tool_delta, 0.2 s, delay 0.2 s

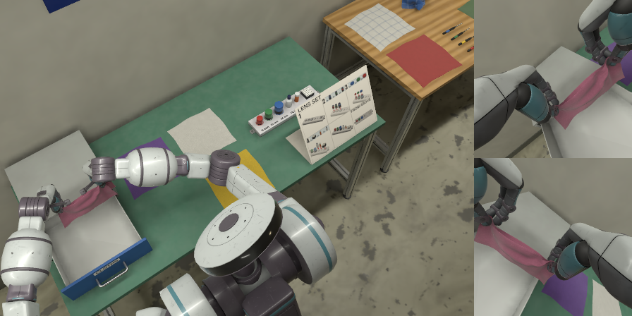R -615 1505 847, 1 100 0, -67 1 74, 0, tips 23 51 152, 29 70 154, 6 69 153. L -762 1504 742, -1 100 0, 42 0 -91, 0, tips 21 -47 152, 30 -66 154, 6 -63 152. Base. Camera 1742, -4 85 53, 100 5 0

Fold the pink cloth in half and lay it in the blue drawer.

R550520508499500501500t501519492i500484494m500494497 L445494510500500501500t502477491i499516493m500503499 B500500500
